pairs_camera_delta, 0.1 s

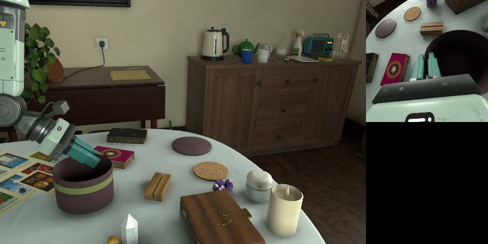R -221 91 738, 78 54 33, 6 46 -89, 12. Camera 446, 3 -93 -37

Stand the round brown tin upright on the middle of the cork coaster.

position x=+13 y=-39 z=-10 rotation rx=+0.0 ry=-0.9 rz=-0.4 grip=-12
